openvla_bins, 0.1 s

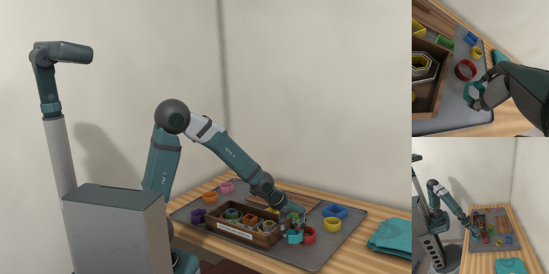R 292 317 1300, 9 96 27, 94 -17 30, 30, tips 15 15 125, 16 77 125, 7 44 67. Camera 780, -8 -95 -29

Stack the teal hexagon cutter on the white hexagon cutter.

119 118 140 133 124 127 41 128 128 128 128 128 128 128 128 128
